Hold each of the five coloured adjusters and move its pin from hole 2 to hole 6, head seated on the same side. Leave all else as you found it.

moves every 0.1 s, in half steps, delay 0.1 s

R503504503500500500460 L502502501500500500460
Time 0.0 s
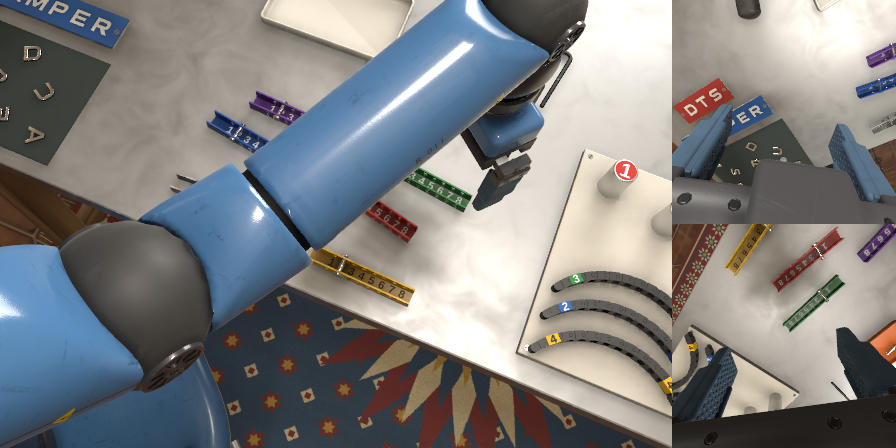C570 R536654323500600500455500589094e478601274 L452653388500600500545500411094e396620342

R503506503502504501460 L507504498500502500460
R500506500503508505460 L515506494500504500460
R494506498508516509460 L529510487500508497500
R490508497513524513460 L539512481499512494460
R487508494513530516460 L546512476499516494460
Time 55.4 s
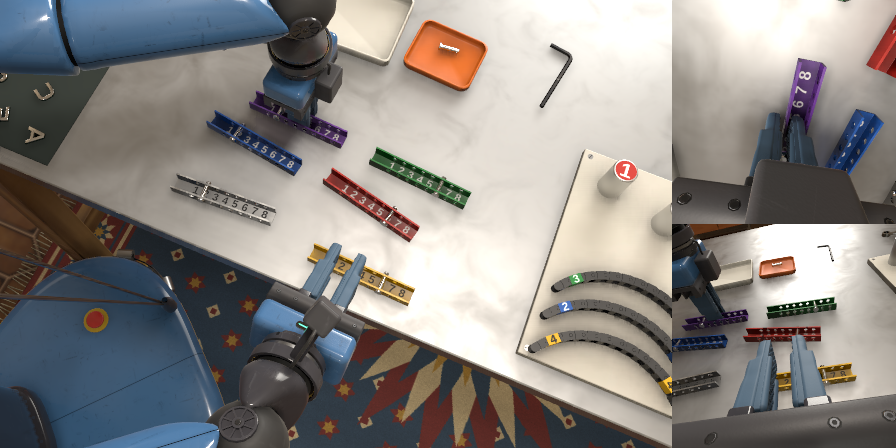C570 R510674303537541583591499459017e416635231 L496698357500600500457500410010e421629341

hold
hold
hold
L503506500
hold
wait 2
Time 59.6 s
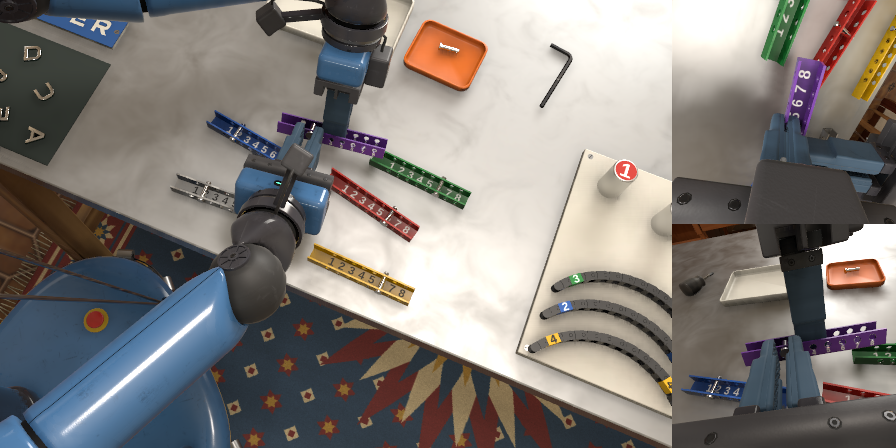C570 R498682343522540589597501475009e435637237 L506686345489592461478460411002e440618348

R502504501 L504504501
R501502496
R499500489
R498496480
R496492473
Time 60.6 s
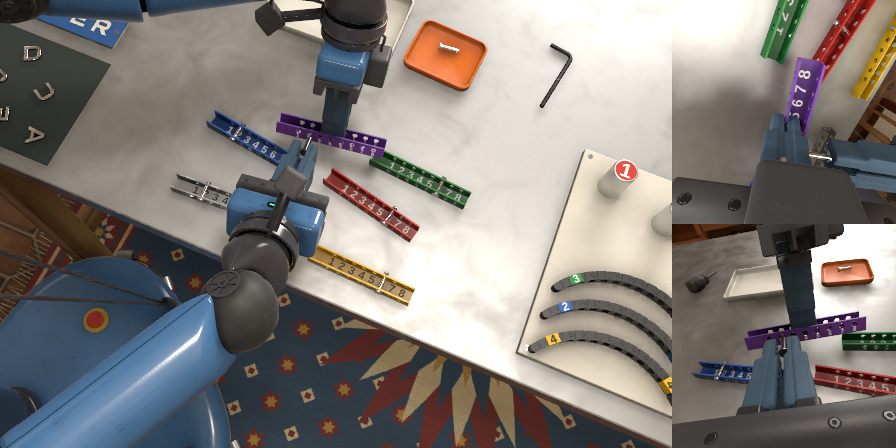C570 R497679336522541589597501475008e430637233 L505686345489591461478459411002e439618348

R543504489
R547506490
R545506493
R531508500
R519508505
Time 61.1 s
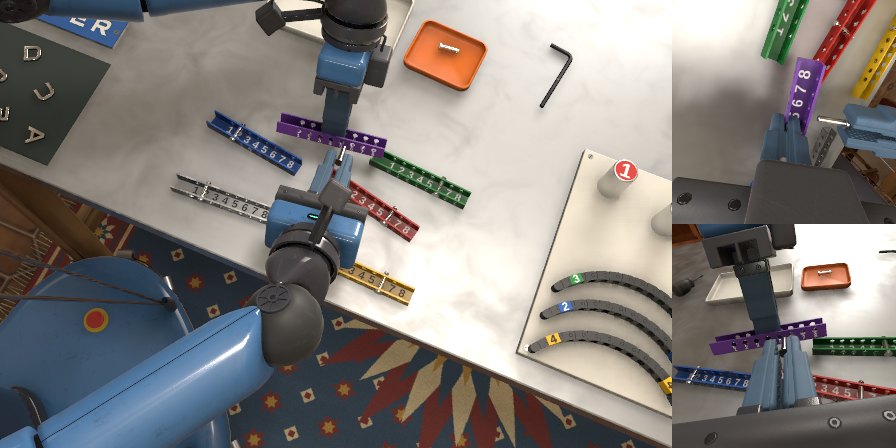C570 R508679333522540589597501475008e434637237 L506686345489591461478459411002e439618348

R509508505
R505506504
hold
hold
R503504503
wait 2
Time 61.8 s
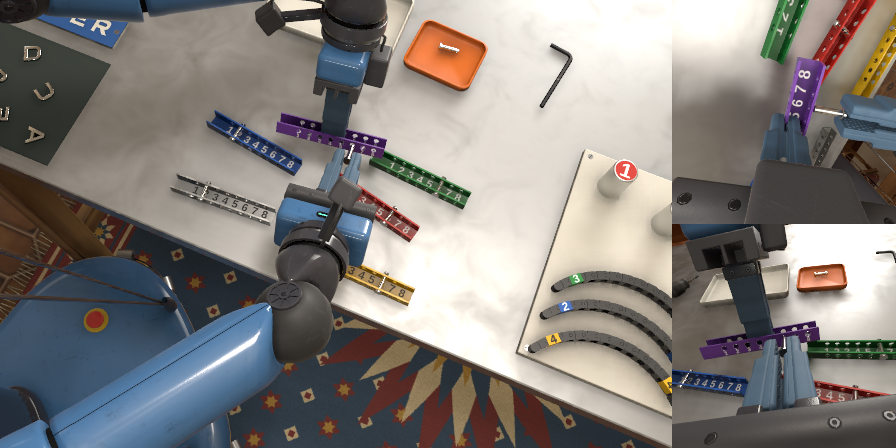C570 R510680334522541589597501475008e436637238 L505686345489591461478459411002e439618348

R500504503500498500500
R502504504
R505506507
R504508508
hold
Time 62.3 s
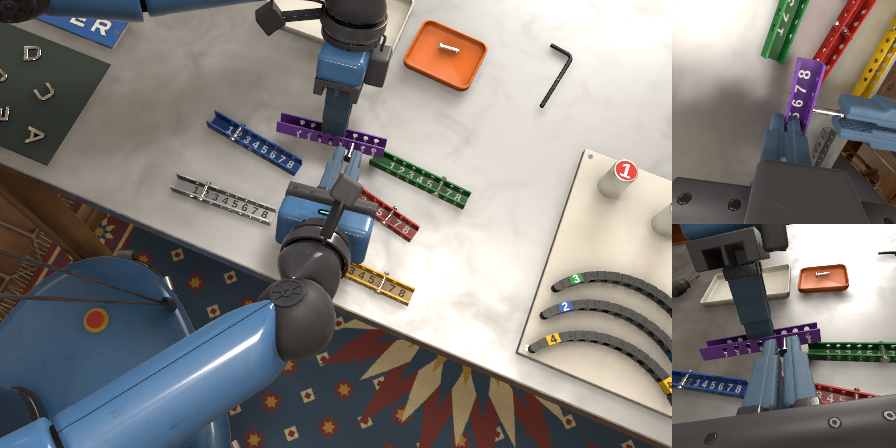C570 R510680335522541589597501476008e437637239 L506686345489591461478460411002e439618348

hold
hold
R504508508
R506510515
R506510515
R507510514
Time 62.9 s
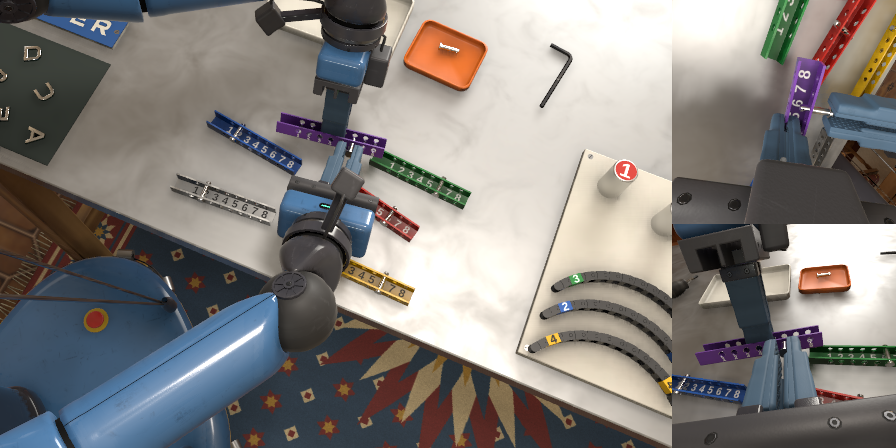C570 R510681337522541589597501476008e438637240 L505686345489591461478460411002e439618348

R505510512
R504508511
R505508509
R505508509
R504508508
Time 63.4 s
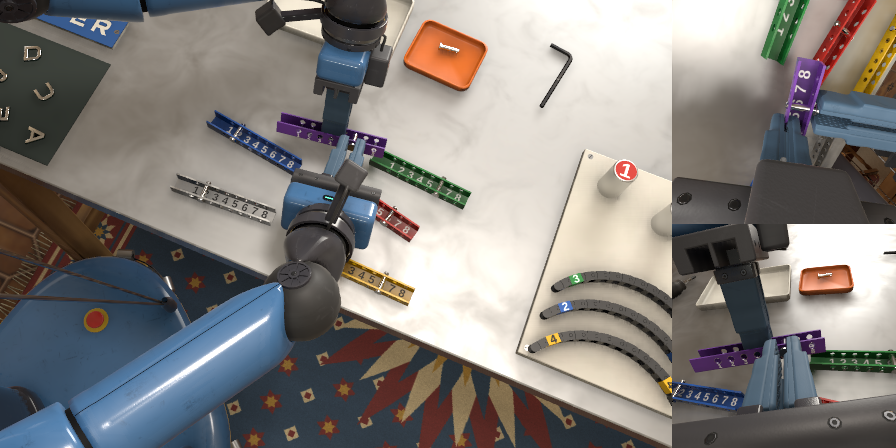C570 R511682340522541589597501476008e440637242 L506686345489591461478460411002e439618348

R503508505
hold
R503506503
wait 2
R503506503500500500510
R503506503500500500509
hold
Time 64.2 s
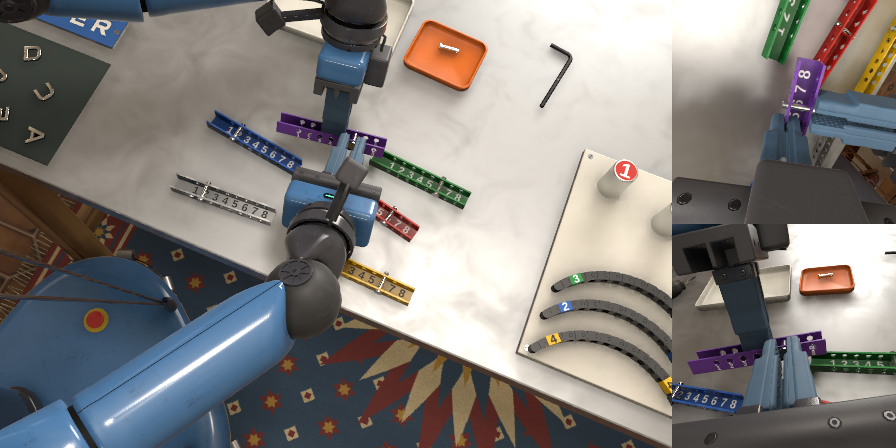C570 R511682340522540589597501476008e441637242 L506686345489591461479460411002e439618348

hold
hold
hold
R501502498
R499498489
R495494475 L503506505503502500500
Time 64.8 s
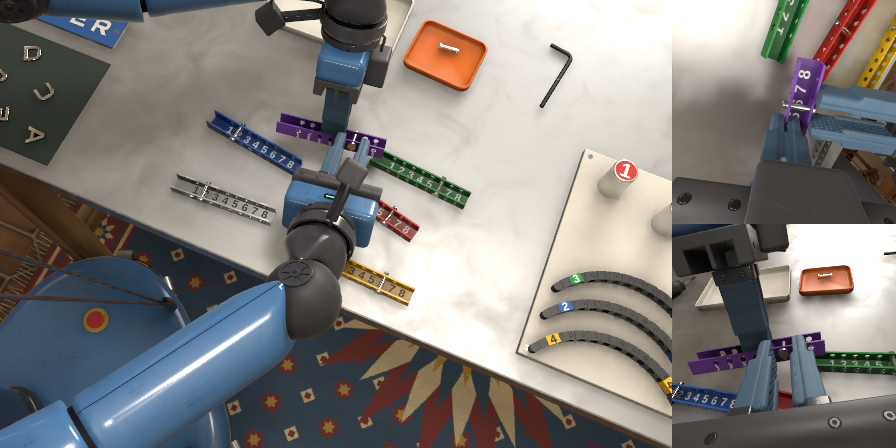C570 R511682340522540589597501476017e441637242 L505686345489591461478459411002e439618348

R492486460 L499508510507504498500
R490482453 L492514516515508494500
R490482453 L484518526522512492500
R492486460 L477520530526512491500
R497490472 L477520533529512490500
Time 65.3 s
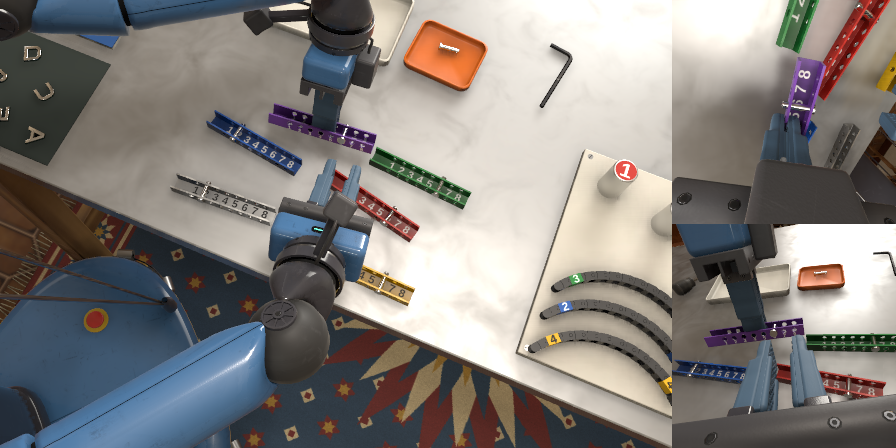C570 R508677328522540589597501476017e433637236 L502688349491596474470473409002e435621346

R499496486 L479522532529514490500
L482522532527514489500
L485524527522512492500
L492530516514508496500
L498532509507504498500
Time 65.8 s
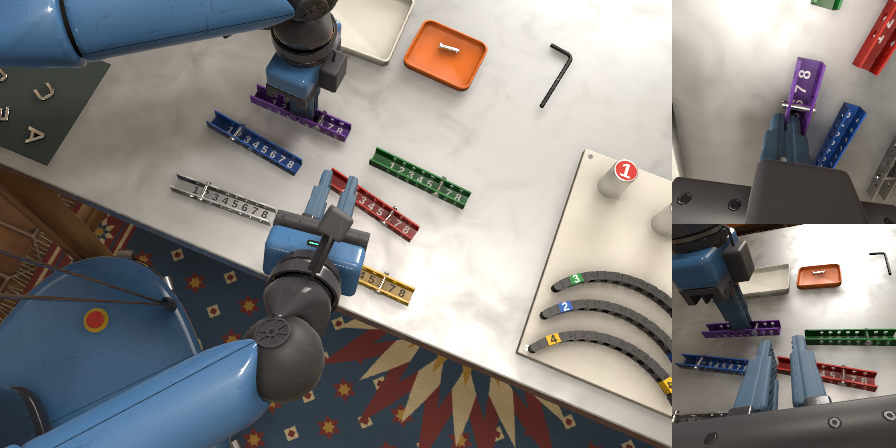C570 R507675325522540589597501476017e430637234 L496693357499600498458498409002e422629342

L502528504
L504520501
L504514501
L503510500500500500510
L502508501500500500508
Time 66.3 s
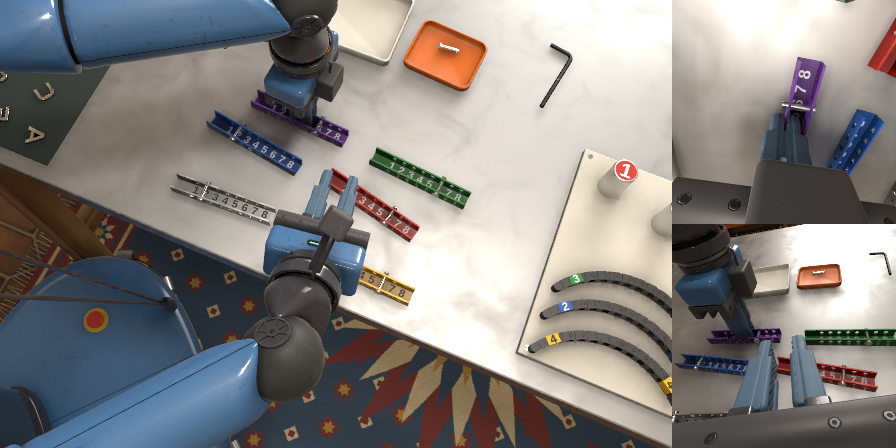C570 R507675325522540589597501476017e430637234 L496698358500600500457500410002e422629342

hold
hold
hold
R503504500
hold
hold
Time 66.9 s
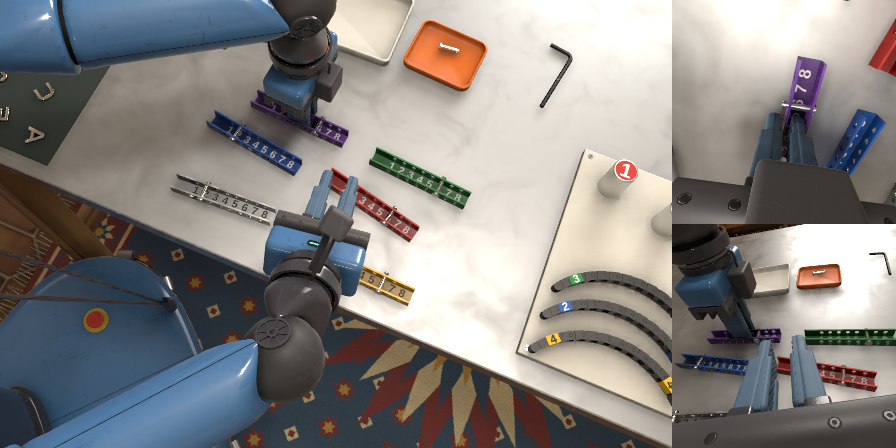C570 R507675325522540589597501476017e430637234 L496698358500600500457500410010e421629342

hold
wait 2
L504492501
L503478500
L495472496
L484474492500504500500
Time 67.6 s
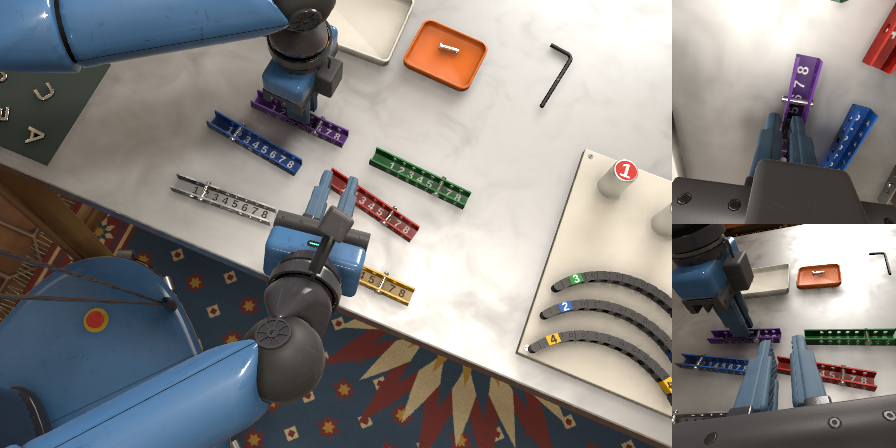C570 R507675325522540589597501476017e430637234 L495694357500600500457500410010e421629341

L458488481500512500500
L435504472500516500500
L436508473500514500500
L456506481500510500500
L479506491499506502500
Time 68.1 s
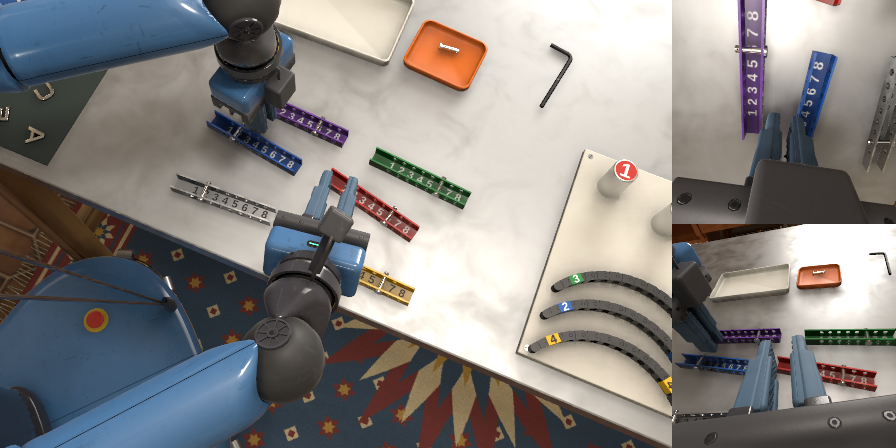C570 R507675325522540589597501476017e430637234 L482691352501600500448501415010e407634338

hold
hold
hold
L506506499
L508510496502498501500
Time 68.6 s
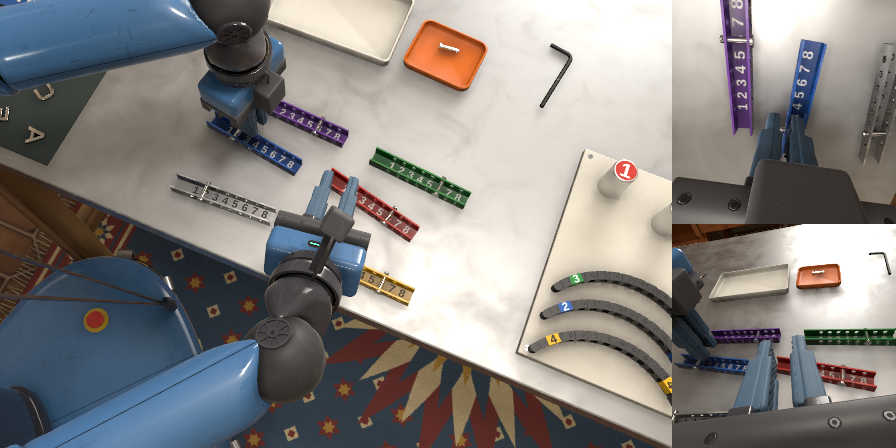C570 R507675325522540589597501476017e430637234 L480692351500600500447500415010e404635337

L511512493502496501500
L514514493500496500500
L512516495500496500500
L508516496
L504518498
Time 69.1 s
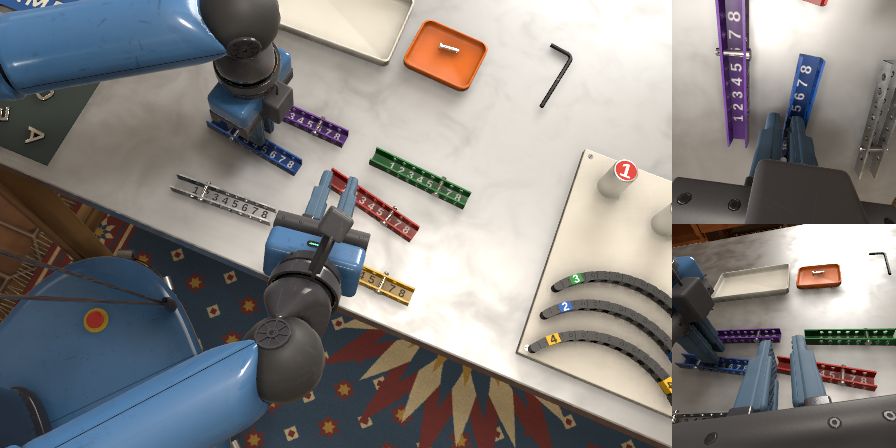C570 R507675325522540589597501476017e430637234 L482694349499600500449500414010e407634337

L503520500
L503520500
L504514501
L503510500
hold
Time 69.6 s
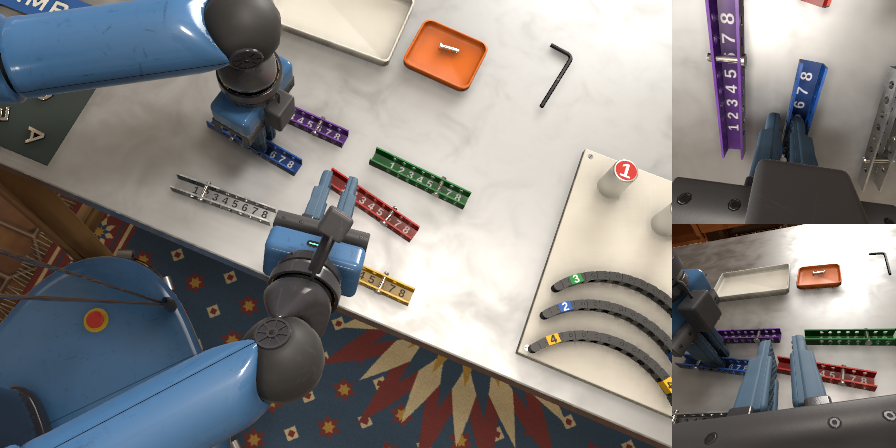C570 R507675325522540589597501476017e430637234 L483698349500600500449500414010e407634337

L502504501
L502504501500500500490
hold
hold
hold
hold
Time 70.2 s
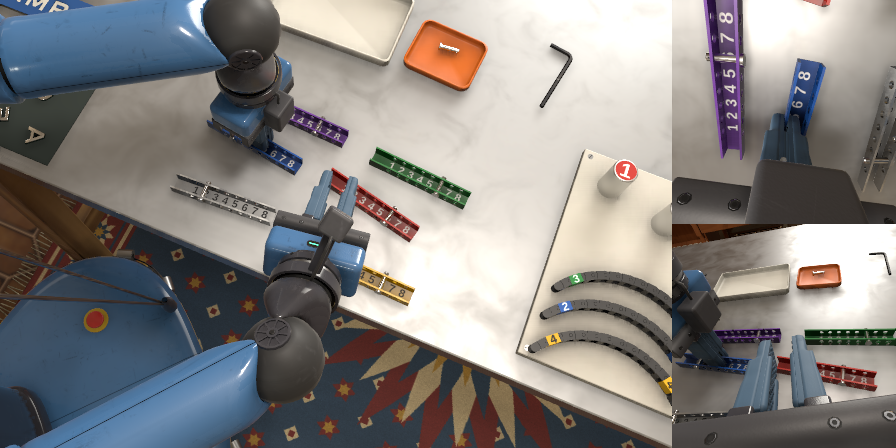C570 R507675325522540589597501476017e430637234 L482698349500600500449500414002e407634337

hold
hold
hold
L502504501
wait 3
L503494500
L504484498
L511476493495496503500
R499506502 L519470487489494504500
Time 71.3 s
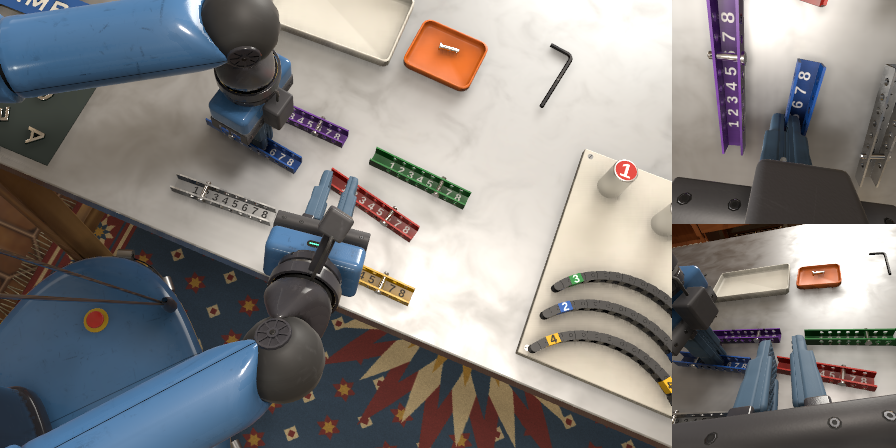C570 R507675325522540589597501476017e430637234 L482696348500600500449500414002e406634337

R483508496500502500500 L532474474482490509500
R461512491500504500500 L542484465477486512500
R441516487500508500500 L548488462474486512500
R431520489500510500500 L546488460473486511500
R452520504 L547486459473484511500
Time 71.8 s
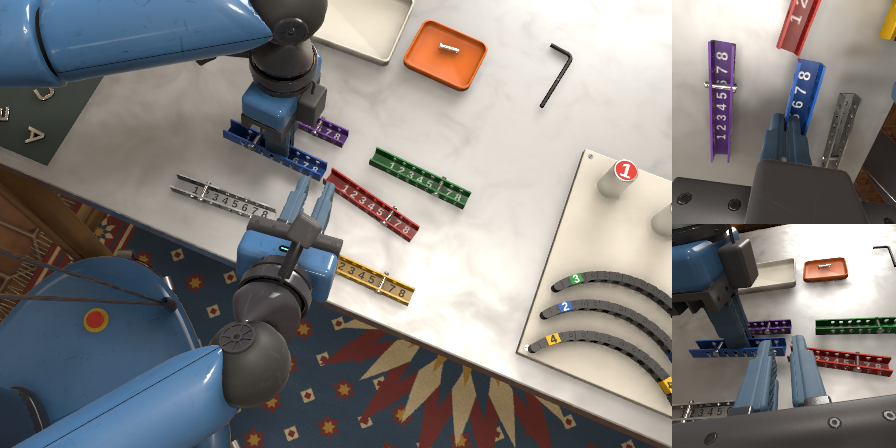C570 R499677323525541588596501473017e423636229 L490689341492598483459481411002e419630339

R482520522502504501500 L545488462475486511500
R500518526 L539492472480488509500
R506516521499500502500 L528496482486492507500
L516500493
L507502498497498500500
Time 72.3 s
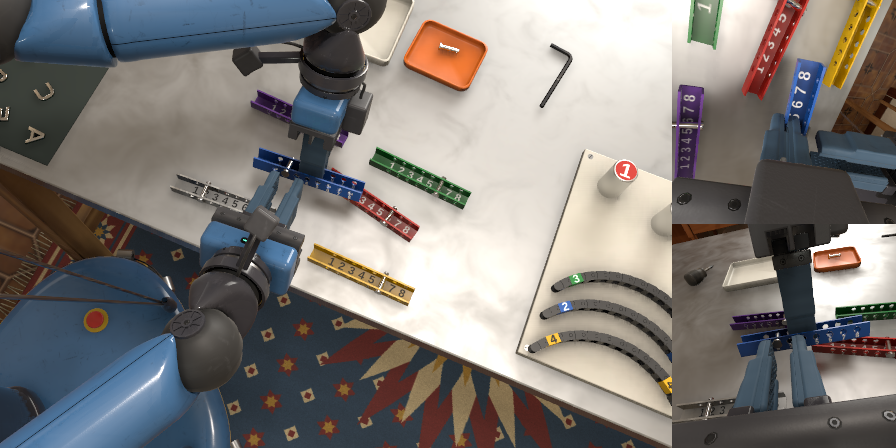C570 R493681327528541587595501469017e422635226 L500685331486592463472460413002e433623341

hold
hold
hold
L506506502
L507508504
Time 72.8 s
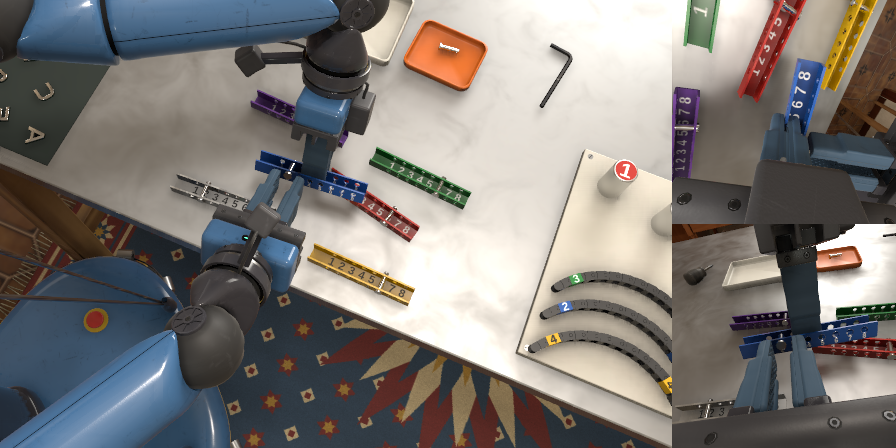C570 R492681327528541587595501469017e422635226 L500685331487591462473459413002e433623341

R504506501 L509508502
hold
L504504501
hold
hold
R504504508500498500500
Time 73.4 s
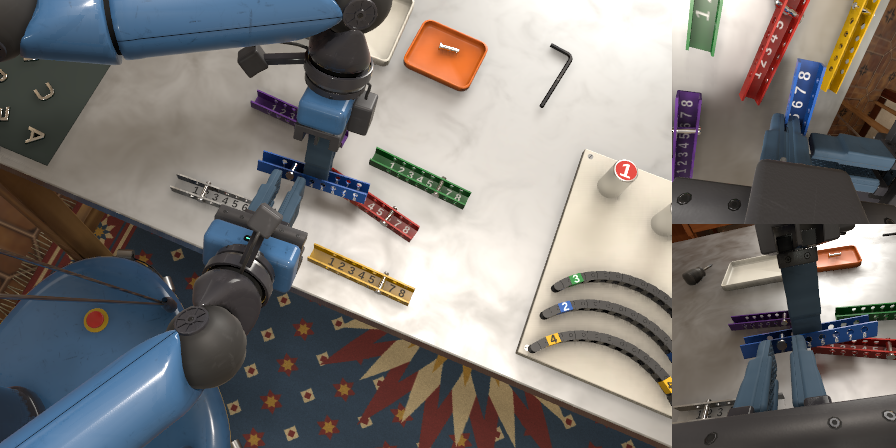C570 R493681327527541587595501469017e422635226 L501685331487591462473459413002e433623342

R504506514
R504508514
R505508509
R503506505
R502504504
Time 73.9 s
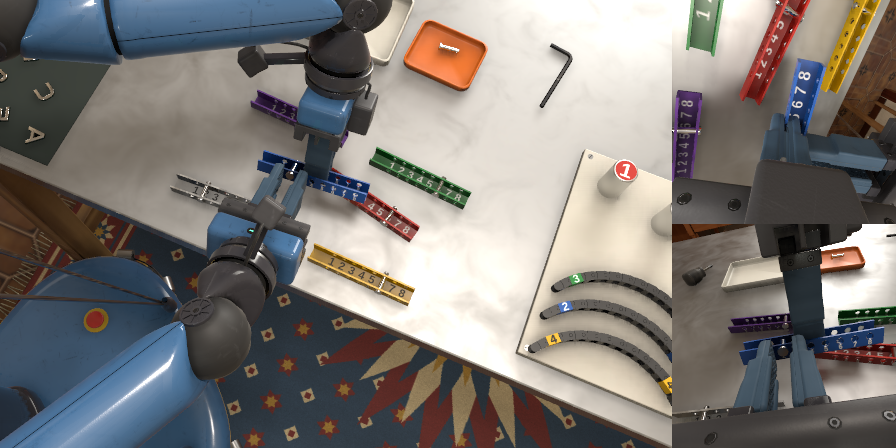C570 R494682330527541587595501470017e424636228 L501685331487591462473459413002e433623342

R502504504498500499483
hold
hold
hold
hold
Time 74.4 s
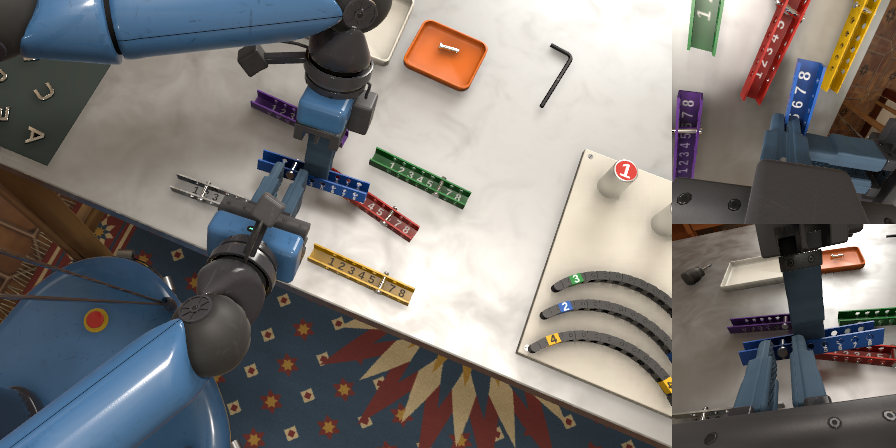C570 R493682330527541587595500470017e424636228 L501685331487591462473459413002e433623342

hold
R503504500
R501502496
R499498489
R497494479
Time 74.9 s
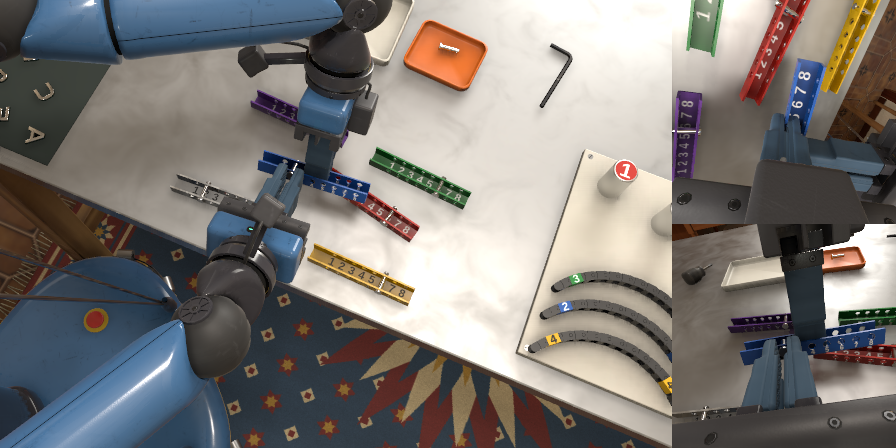C570 R493681330527541587595500470009e424636228 L501685331487591461473459413002e433623342

R495492475
R496492476
R498496480
R506498487
R513500490
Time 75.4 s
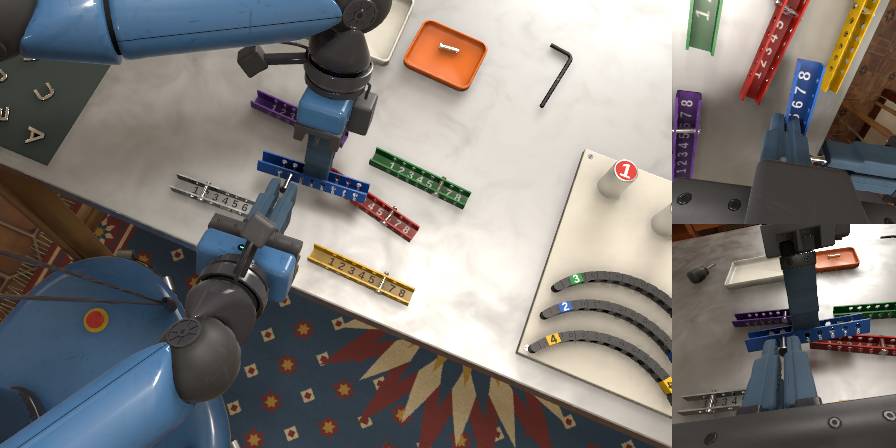C570 R492679324527541587595500470009e419635225 L501685331487591462473459413002e433623342

R529502490
R543504486
R547506487
R543506492500500500500
R531506497
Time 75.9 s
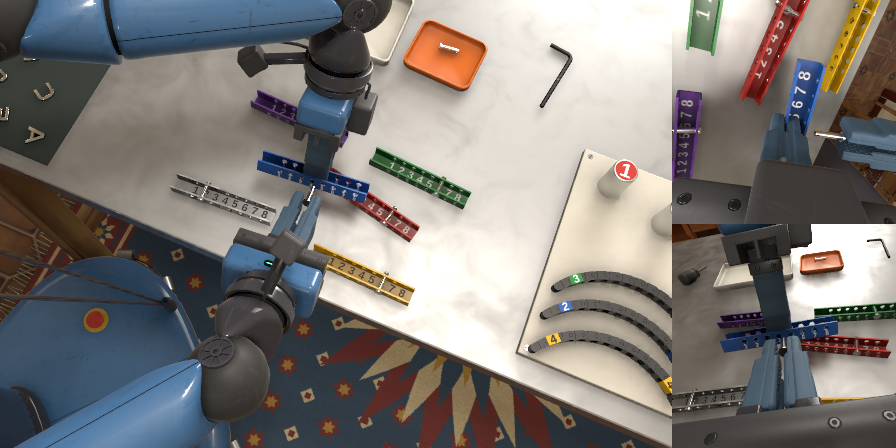C570 R500678320527541587595501470009e421635229 L501685331487591462473459413002e433623342

R520506504
R508508506
R503506505
hold
hold
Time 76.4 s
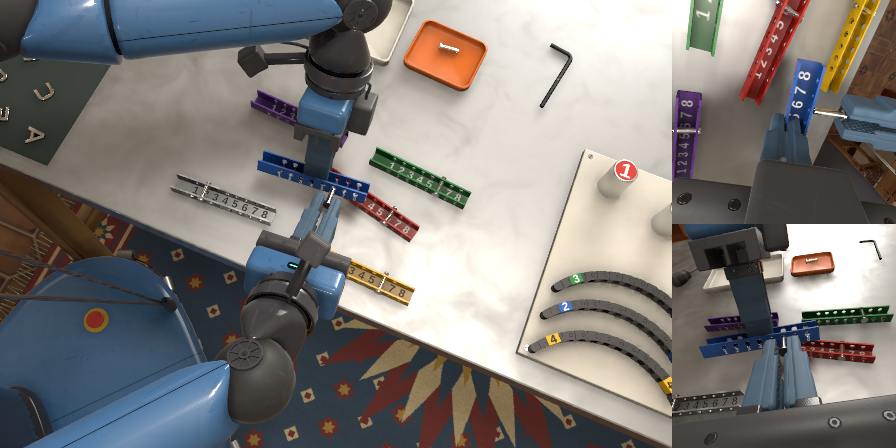C570 R504679320527541587595500470009e424636231 L501685331487591462473459413002e433623342

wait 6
R502504504
R502506507
R504508508
hold
hold
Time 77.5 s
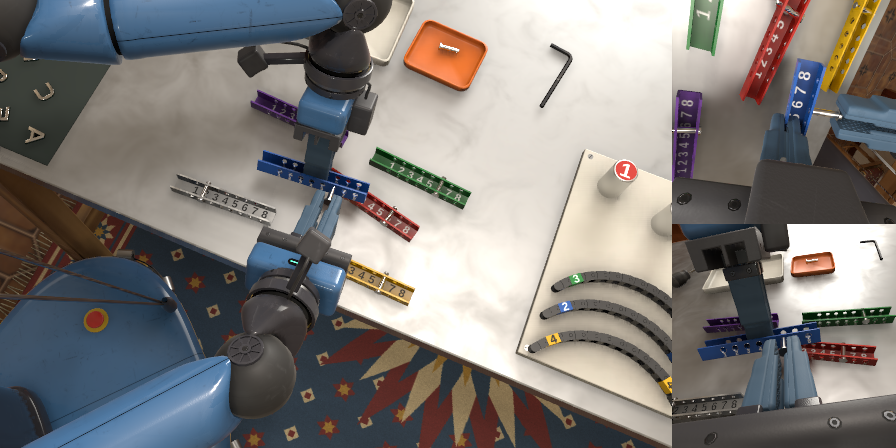C570 R504680321527541587595500470009e425636231 L501685331486591462473459413002e433623342

hold
R504506508
R504510514
R506512515
R504510514
R505508512
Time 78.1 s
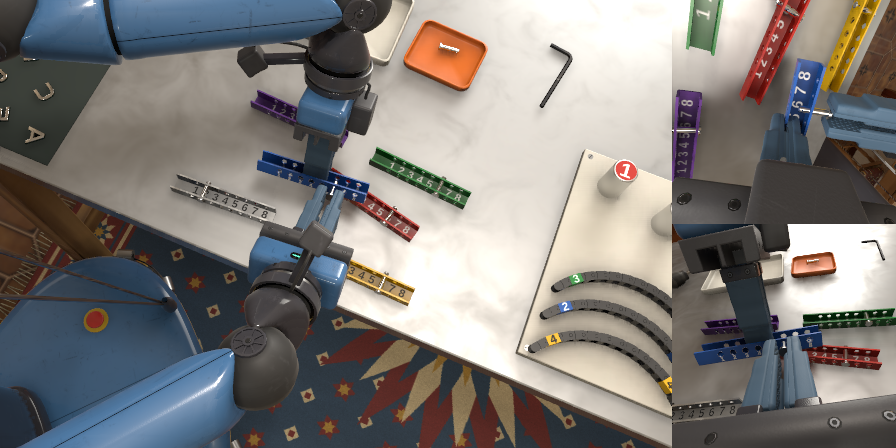C570 R505681323527541587595500470009e426636232 L501686331486591462473459413002e433623342

R504508511
R505508509
R504508508
R504508508
hold
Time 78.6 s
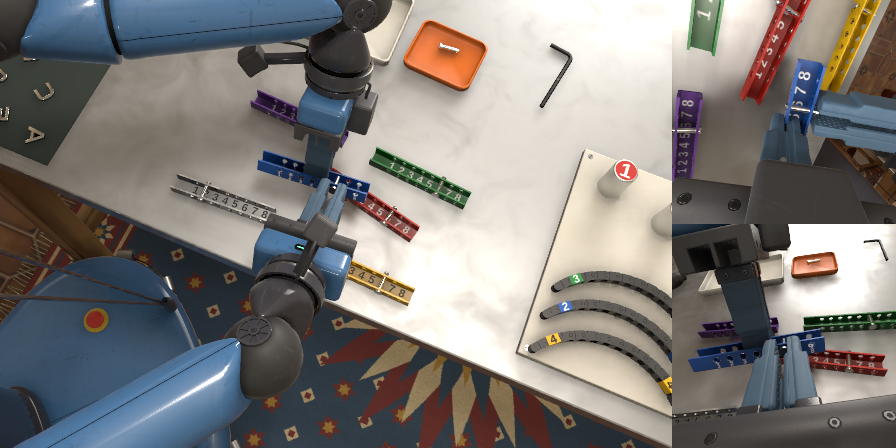C570 R506682326527541587595500470009e428637233 L501685331487591462473459413002e433623342

R502506504
hold
hold
R503504503500500500510
R503504503500500500509
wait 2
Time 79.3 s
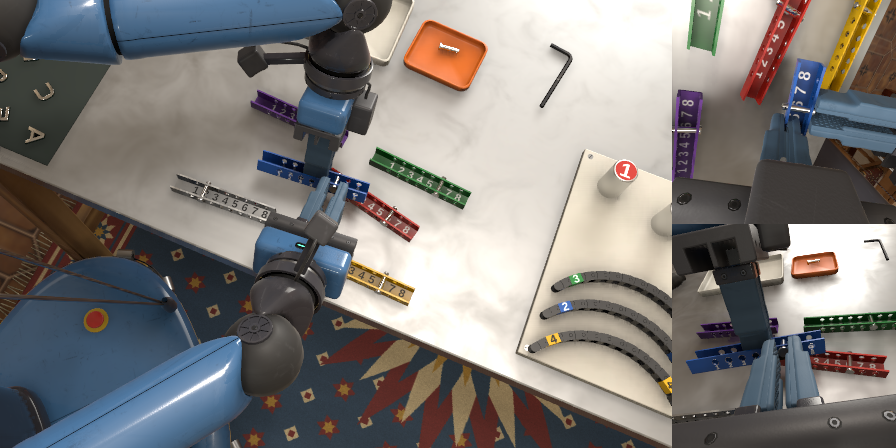C570 R506682326527541587595500470017e429637233 L501686331486591462473459413002e433623342

hold
hold
R500502497
R496498489
R495492475 L501506506503502500500
R491486461 L491510514508506496500
